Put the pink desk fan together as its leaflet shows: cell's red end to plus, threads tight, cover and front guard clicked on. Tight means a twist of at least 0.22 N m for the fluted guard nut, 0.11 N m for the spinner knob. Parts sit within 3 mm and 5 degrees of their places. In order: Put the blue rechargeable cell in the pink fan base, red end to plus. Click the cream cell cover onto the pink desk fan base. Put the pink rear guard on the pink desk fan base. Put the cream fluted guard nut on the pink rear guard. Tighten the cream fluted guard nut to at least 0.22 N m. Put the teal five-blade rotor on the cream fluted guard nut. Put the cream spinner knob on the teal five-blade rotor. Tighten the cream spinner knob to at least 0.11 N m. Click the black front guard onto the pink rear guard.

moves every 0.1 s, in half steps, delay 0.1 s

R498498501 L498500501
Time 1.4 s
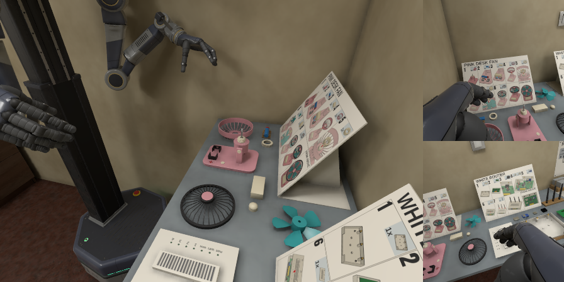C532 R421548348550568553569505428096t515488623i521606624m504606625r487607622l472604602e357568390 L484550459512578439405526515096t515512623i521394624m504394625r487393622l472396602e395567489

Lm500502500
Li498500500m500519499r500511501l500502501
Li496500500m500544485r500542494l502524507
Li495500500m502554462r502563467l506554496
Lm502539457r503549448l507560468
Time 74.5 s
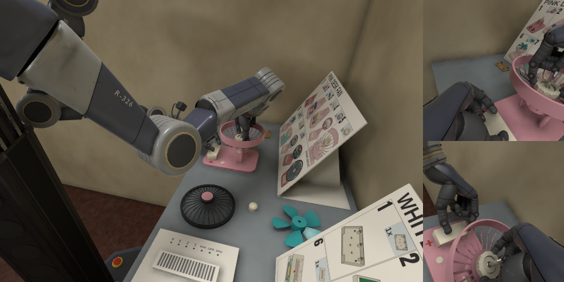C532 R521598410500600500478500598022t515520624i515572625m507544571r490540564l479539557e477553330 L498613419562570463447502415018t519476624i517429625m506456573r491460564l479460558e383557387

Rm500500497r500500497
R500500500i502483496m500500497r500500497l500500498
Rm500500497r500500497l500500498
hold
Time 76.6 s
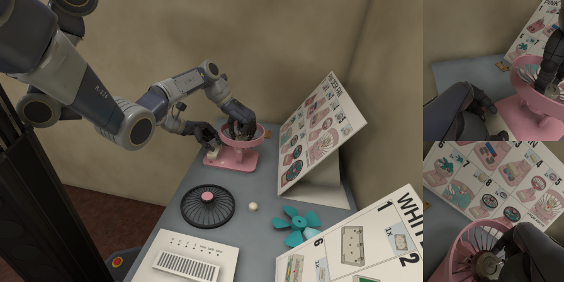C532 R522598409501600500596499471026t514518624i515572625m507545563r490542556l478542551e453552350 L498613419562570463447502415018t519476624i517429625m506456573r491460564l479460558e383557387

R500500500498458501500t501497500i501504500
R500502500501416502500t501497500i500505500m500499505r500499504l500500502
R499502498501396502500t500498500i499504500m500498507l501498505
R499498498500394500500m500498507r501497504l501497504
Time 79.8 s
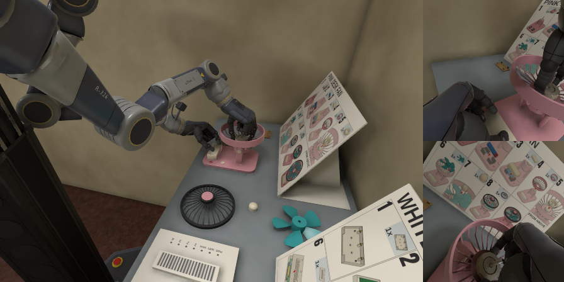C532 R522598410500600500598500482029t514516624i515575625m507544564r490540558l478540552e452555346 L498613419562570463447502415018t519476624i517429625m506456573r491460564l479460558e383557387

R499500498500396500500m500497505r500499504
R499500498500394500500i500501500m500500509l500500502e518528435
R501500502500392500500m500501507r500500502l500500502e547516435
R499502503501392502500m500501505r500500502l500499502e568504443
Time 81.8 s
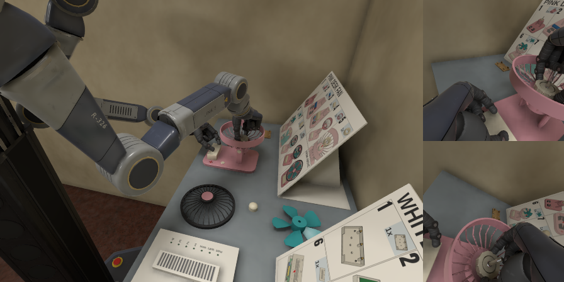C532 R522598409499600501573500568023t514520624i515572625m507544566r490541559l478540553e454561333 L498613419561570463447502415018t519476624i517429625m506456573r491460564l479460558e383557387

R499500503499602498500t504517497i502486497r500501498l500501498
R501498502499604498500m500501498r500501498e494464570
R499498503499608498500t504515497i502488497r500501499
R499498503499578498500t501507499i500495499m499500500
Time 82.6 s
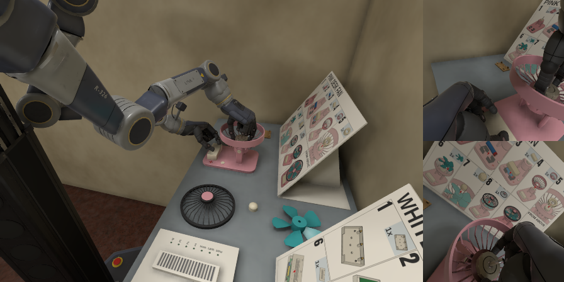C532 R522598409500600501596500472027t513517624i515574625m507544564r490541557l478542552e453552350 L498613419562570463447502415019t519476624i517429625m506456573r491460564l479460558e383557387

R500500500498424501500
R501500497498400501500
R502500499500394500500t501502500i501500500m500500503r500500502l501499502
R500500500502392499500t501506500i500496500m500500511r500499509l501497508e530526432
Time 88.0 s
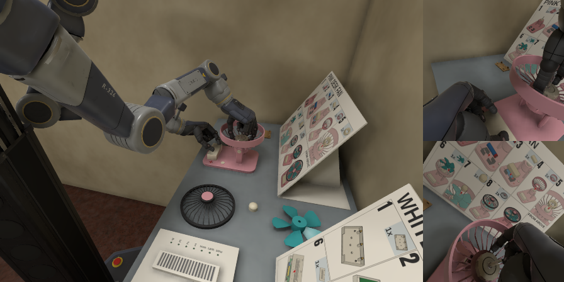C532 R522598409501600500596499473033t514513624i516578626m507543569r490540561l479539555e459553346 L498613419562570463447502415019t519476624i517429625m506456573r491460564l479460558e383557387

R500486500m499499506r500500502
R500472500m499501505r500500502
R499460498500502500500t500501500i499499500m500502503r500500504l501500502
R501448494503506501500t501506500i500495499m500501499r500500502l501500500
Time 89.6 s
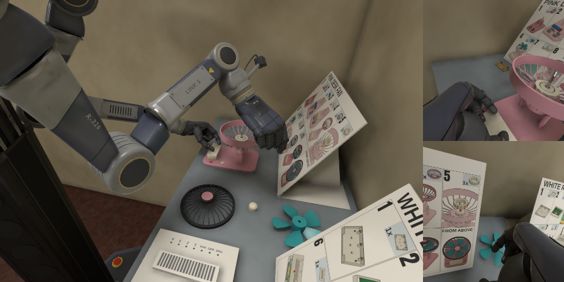C532 R535581364522596516558501418029t515516624i515578625m506543574r490540566l478539560e455563329 L498613419562570463447502415019t519476624i517429625m506456573r491460564l479460558e383557387

R519548429507536489500
R517560433506534487500
R516568438504534488500
R514564447504532488500
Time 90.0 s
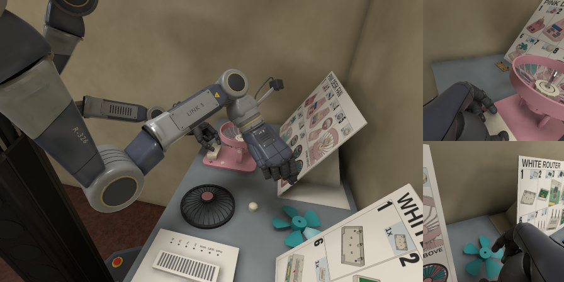C532 R539594349535593513534501406029t515516624i515578625m506543574r490540566l478539560e451565323 L498613419562570463447502415019t519476624i517429625m506456573r491460564l479460558e383557387

R510554456503526489500
R506538468502518492500
R504524481501512494500
R504512491
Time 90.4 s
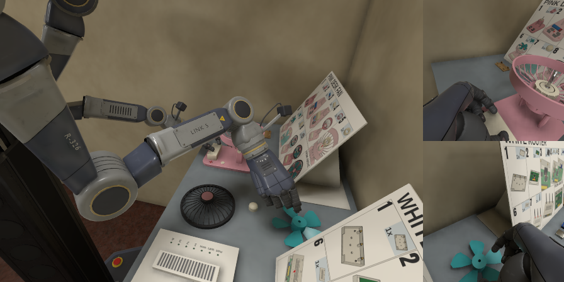C532 R541602342543590509519501402029t515516624i515578625m506543574r490540566l478539560e450566320 L498613419562570463447502415019t519476624i517429625m506456573r491460564l479460558e383557387

R501504497500502500500
hold
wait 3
R501498502
hold
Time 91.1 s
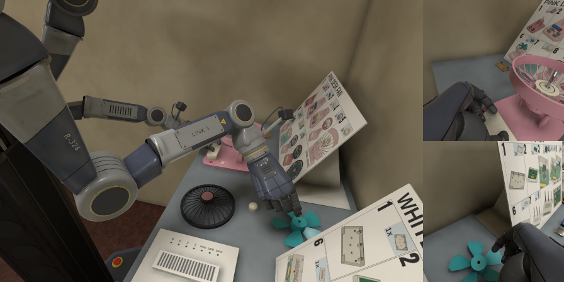C532 R541603341543590509519501402029t515516624i515578625m506543574r490540566l478539560e450566321 L498613419562570463447502415019t519476624i517429625m506456573r491460564l479460558e383557387

hold
hold
R506506499
R513516494
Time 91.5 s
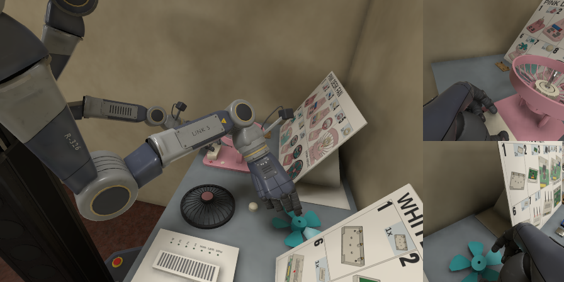C532 R542603341543590509519501402029t515516624i515578625m506543574r490540566l478539560e450566321 L498613419562570463447502415019t519476624i517429625m506456573r491460564l479460558e383557387

R521528489498498501500
R528538488
R524540490499498498500
R516538492
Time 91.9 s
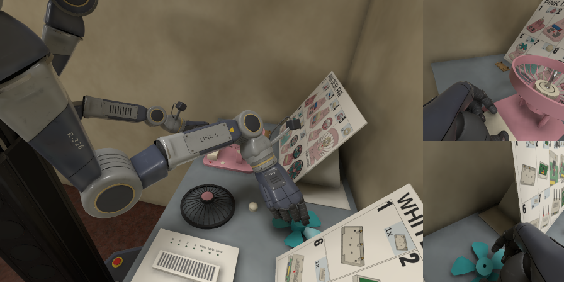C532 R547611339543590509520500402029t515516624i515578625m506543574r490540566l478539560e452565322 L498613419562570463447502415019t519476624i517429625m506456573r491460564l479460558e383557387

R510532496
R504524500500498500500t500504500i500496500
R500516500t500505500i500495500
R499510498t500505500i500495500
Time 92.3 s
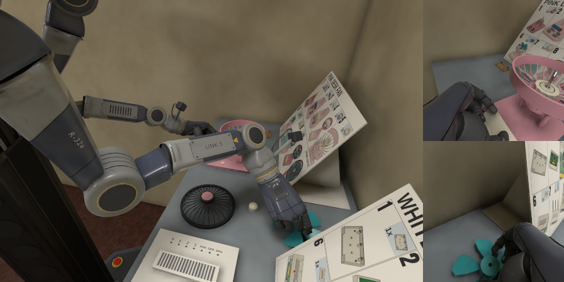C532 R548617338543590509521500402025t515519624i515575625m506543574r490540566l478539560e453565322 L498613419562570463447502415019t519476624i517429625m506456573r491460564l479460558e383557387

R500506500t500504500i500495500
Rt500504500i500495500
Ri500495500
Rt499504500i499495500
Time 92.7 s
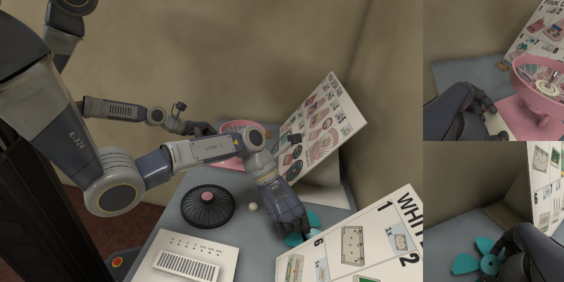C532 R549617338543590509521500402019t516523624i515569626m506543574r490540566l478539560e453565322 L498613419562570463447502415019t519476624i517429625m506456573r491460564l479460558e383557387

Rt499504500i499500500
Rt500506499i501494499r500500499l501500499
Rt500512497i502486496m500500497r500500497l501500497
Rt501518495i503480494
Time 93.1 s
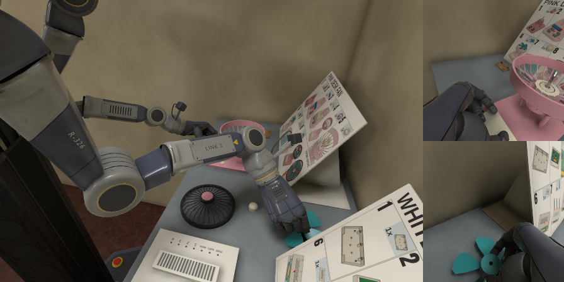C532 R549617338543590509521500402016t516524624i515568626m506543573r490540565l479539559e453565322 L498613419562570463447502415019t519476624i517429625m506456573r491460564l479460558e383557387

R500500500t500514496i502484495m500500497r500500497l501500497
Rt500508498i501491498m500500497r500500497l501500497
Rm500500497
R500498500i501492498m500500497r500500497l500500498
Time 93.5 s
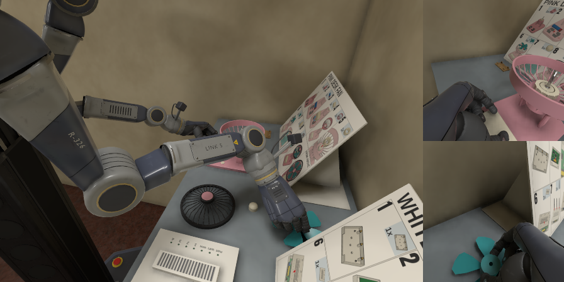C532 R549617338543590509521500402016t516524624i515567625m506543569r490540561l479539555e453565322 L498613419562570463447502415019t519476624i517429625m506456573r491460564l479460558e383557387

R498494501m500500497l500500498
R498486504m500500497r500501497l500500498
R494472509500496500500
R488460515500492500500m500501497l500501498
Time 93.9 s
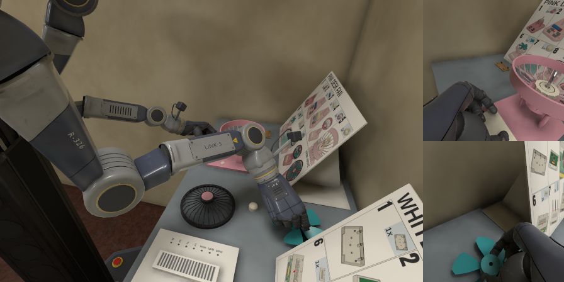C532 R548614339543590509522500402016t516524624i516567625m506543565r490541558l479539553e453565321 L498613419562570463447502415019t519476624i517429625m506456573r491460564l479460558e383557387

R477448524500486500500
R469438533500480500500r499501499l500501499
R461432543500474500500t500510498i501491498m500501499l500501499
R455430549500470500500t500512497i501488497r500501499
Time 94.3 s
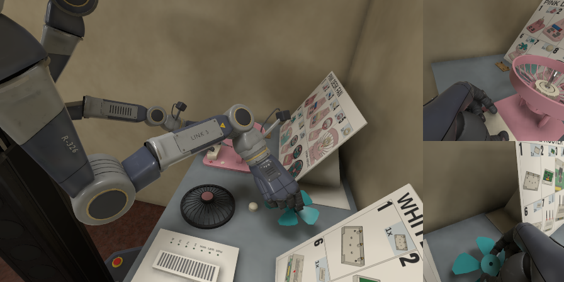C532 R541601346541590516536500407017t515524624i515567625m506545563r490541557l478541551e448567318 L498613419562570463447502415019t519476624i517429625m506456573r491460564l479460558e383557387

R453430553500470500500t501514496i502486496r500502499l500501500
R453428553500470500500t501517496i502484496
R453428553500468500500t502518496i503482495
R454430555500468500500t502520495i503480494
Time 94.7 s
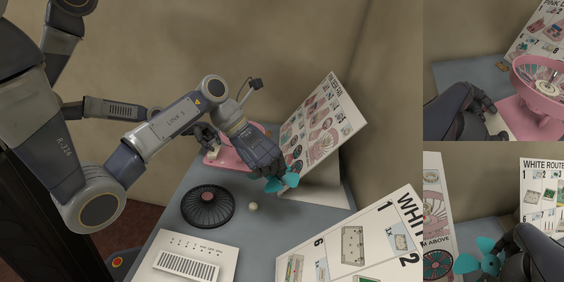C532 R531585358536590525557500418017t515525624i515567625m506545563r490543556l478542551e445567315 L498613419562570463447502415019t519476624i517429625m506456573r491460564l479460558e383557387

R457438560500470500500
R459448566500470500500
R458464573500468500500t502517496i502484495
R463478580500468500500t501510498i501490498
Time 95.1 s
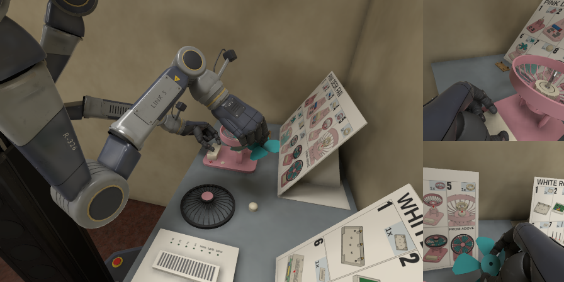C532 R521573373530590533575499434016t515525624i516567625m506545563r490543556l478542551e446567318 L498613419562570463447502415019t519476624i517429625m506456573r491460564l479460558e383557387

R474492587500470500500t501508498i500492498
R484506592500470500500
R499516593501468502500
R510522588501470502500t501511498i502489497
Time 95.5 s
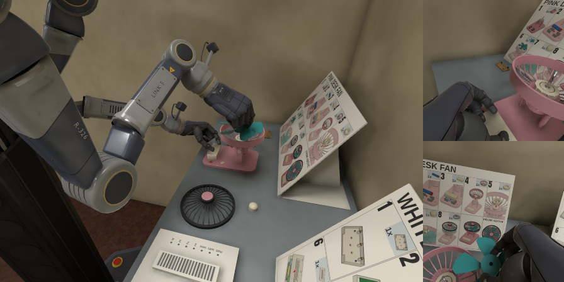C532 R517574393521590538588500453017t516524624i515567625m506545563r490543556l478542551e449565325 L498613419562570463447502415019t519476624i517429625m506456573r491460564l479460558e383557387

R519524575500474500500t501513497i502487497e510490531
R520524563500478500500t501516496i502486496
R516518544502484499500t501518495i502484495
R514510527502490499500t501520495i503482494
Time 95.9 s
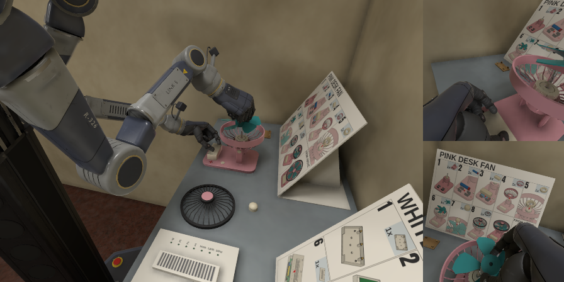C532 R520579407514590541595499468017t516524624i515567625m506545563r490543556l478542551e452563331 L498613419562570463447502415019t519476624i517429625m506456573r491460564l479460558e383557387

R507504512i503481494
Rt501514497i502487497
Rt500508498i501493498
hold
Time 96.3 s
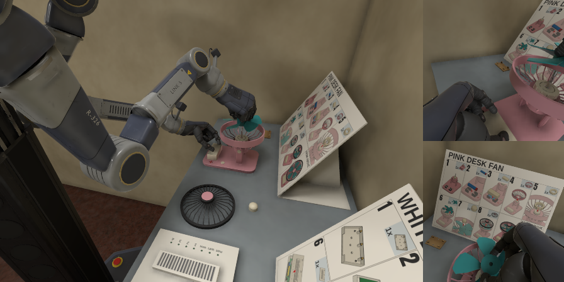C532 R521579409514590541595500470017t516524624i515567625m506545563r490543556l478542551e452562331 L498613419562570463447502415019t519476624i517429625m506456573r491460564l479460558e383557387

Ri501492498
hold
R500504500503500501500
R500508500504500502500
R502510499504500502500
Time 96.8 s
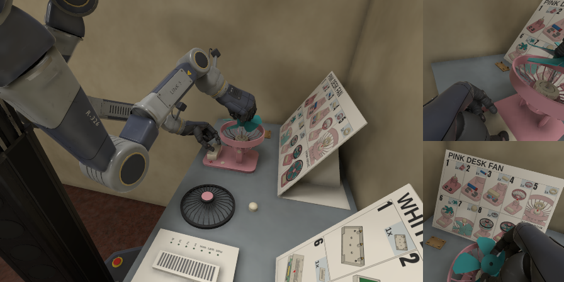C532 R521580409513589543595500470017t516524624i515568625m506545563r490543556l478542551e452563331 L498613419562570463447502415019t519476624i517429625m506456573r491460564l479460558e383557387

R502512499504500502500
R500512500504500502500
R500512500
R502512499
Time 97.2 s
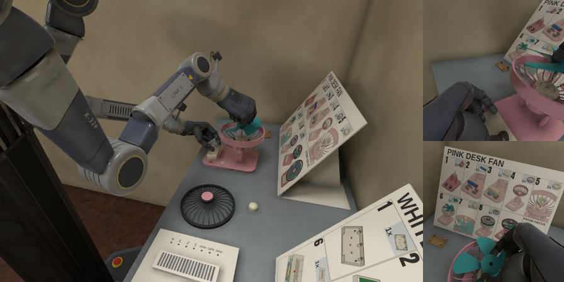C532 R521582409512589545595503470017t515524624i515568625m506545563r490543556l478542551e451563330 L498613419562570463447502415019t519476624i517429625m506456573r491460564l479460558e383557387

R502510499
R500508500
R500506500
hold
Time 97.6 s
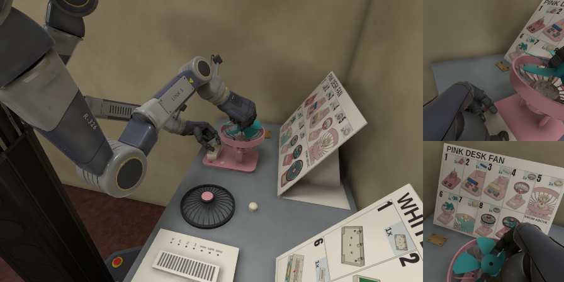C532 R521584409512589545595503470017t515524624i515568625m506545563r490543556l478542551e451563329 L498613419562570463447502415019t519476624i517429625m506456573r491460564l479460558e383557387

hold
hold
R499504498
R499510498
R500516500
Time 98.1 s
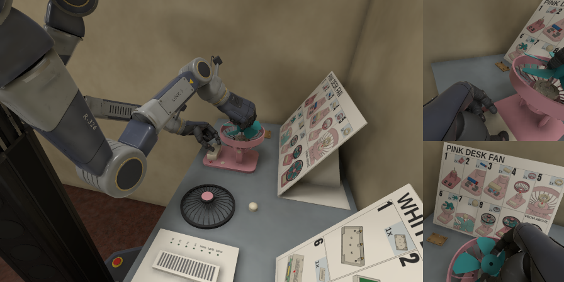C532 R521585409512589545595503470017t516524624i515568625m506545563r490543556l478542551e451564329 L498613419562570463447502415019t519476624i517429625m506456573r491460564l479460558e383557387

R500520500
R500522500
R500522500
R500518500
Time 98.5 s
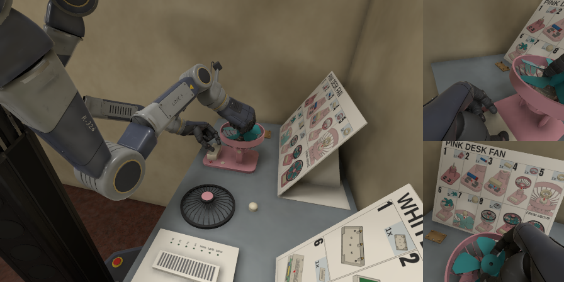C532 R521590409512589545595503470017t515524624i515568625m506545563r490543556l478542551e451564328 L498613419562570463447502415019t519477624i517429625m506456573r491460564l479460558e383557387

R500514500
R500510500
hold
R499504498
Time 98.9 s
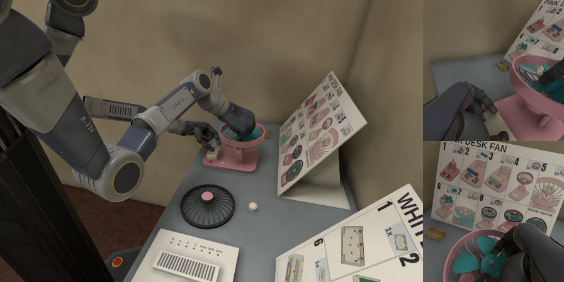C532 R521592409512588545595502470017t516524624i515568625m506545563r490543556l478542551e450564327 L498613419562570463447502415019t519477624i517429625m506456573r491460564l479460558e383557387

Rt500511498i502489498
Rt500513497i502487497
Rt500515497i502485496
Rt500512498i501488497
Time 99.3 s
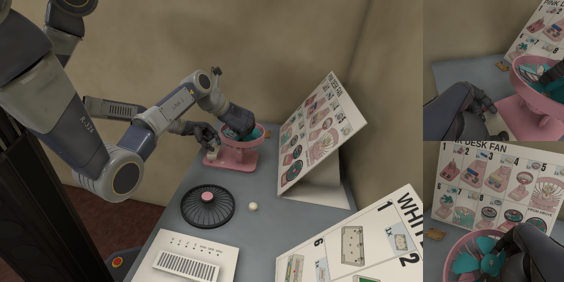C532 R521592409512588545595502470017t516524624i515567625m506545563r490543556l478542551e450564327 L498613419562570463447502415019t519477624i517429625m506456573r491460564l479460558e383557387

R500502500t500504499i501496499
R500500500t500499500i500501500
Rt500498500i500502500
Rt500497500i500503500
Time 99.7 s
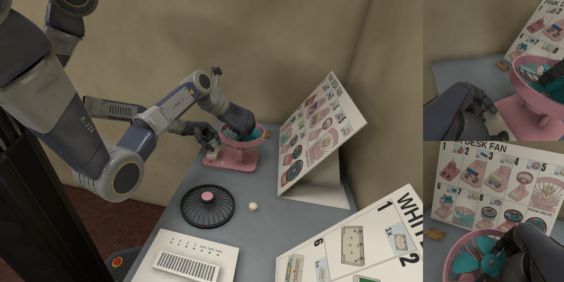C532 R521592409512589545595503470019t516523624i515569625m506545563r490543556l478542551e450564327 L498613419562570463447502415019t519477624i517429625m506456573r491460564l479460558e383557387

Rt500496500i500504500
Rt499492500i500508500m500499505r500498503l501498502
R502498499t499494500m500498507r500497504l501498503
Rm500498507r500498507l501498506
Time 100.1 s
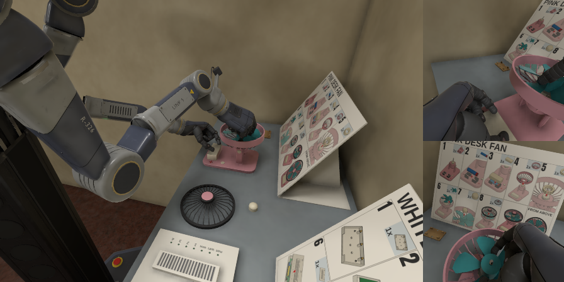C532 R521592409512589545595503470029t515516624i515577625m506544567r490541559l479540553e450564327 L498613419562570463447502415019t519477624i517429625m506456573r491460564l479460558e383557387

Rt499500500m500500506
R500492500t500501500m500500504r500499503l500499503
R500466500m500500503r500500502l500500502
R500450500m500500502r500500502
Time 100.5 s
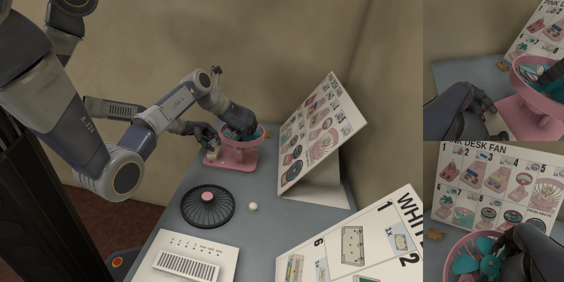C532 R521589409512588545595503470029t515516624i515578625m506543573r490540564l479539558e451564328 L498613419562570463447502415019t519477624i517429625m506456573r491460564l479460558e383557387

R500468500l500500502
R500490500r500500501
Rr500500501
hold
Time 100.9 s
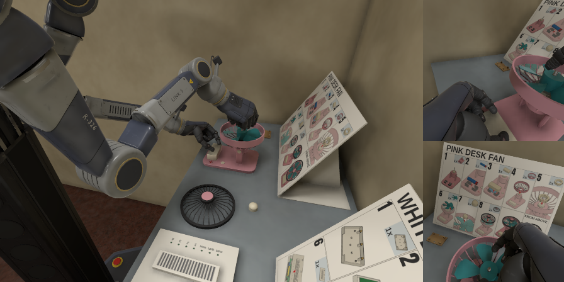C532 R521585409512589545595503470029t515516624i515578625m506543574r490540566l478539560e451563329 L498613419562570463447502415019t519477624i517429625m506456573r491460564l479460558e383557387

Rt500499500
Rt500495501i501506501m500500506
Rt500486501i503515501m499504525
Rt500478500i505522500m499528544
Rt500478498i506520498m500553541
Ri506512498m501549523
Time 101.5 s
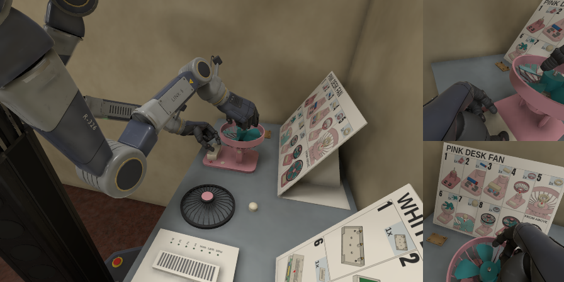C532 R521585409512589545595503470066t515498625i519598626m504559613r490540566l478539560e451563329 L498613419562570463447502415019t519477624i517429625m506456573r491460564l479460558e383557387

Rm502536505
hold
Ri500501500
hold
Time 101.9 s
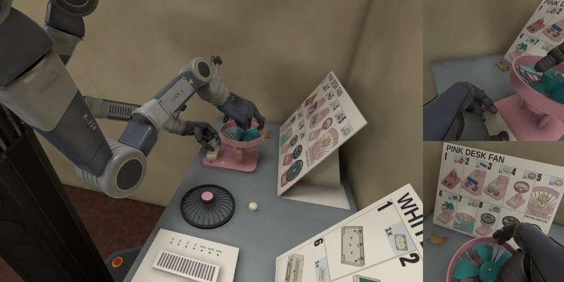C532 R521585409512589545595503470096t515488623i524606624m507605625r490540566l478539560e451563329 L498613419562570463447502415019t519477624i517429625m506456573r491460564l479460558e383557387

hold
R500500493500496500500t500509501i500495501m500494500
R502500485497490499500t500516501i500488501m500488500
R504500472494484501500t500514501m500488500
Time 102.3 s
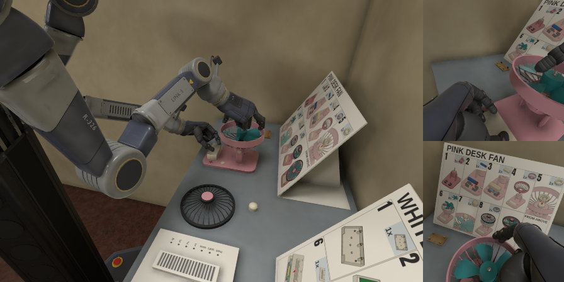C532 R521585408511589545596502472092t515494624i523600626m507602625r490540566l478539560e451564327 L498613419562570463447502415019t519477624i517429625m506456573r491460564l479460558e383557387

R503498460492480503500t500511500i500493499m500488500
R503500448489474502500t500512500i500493499m500488500
R503500441487468501500t500513500i500490500m500488500
R506498437486468500500t500512500i500489500m500488500
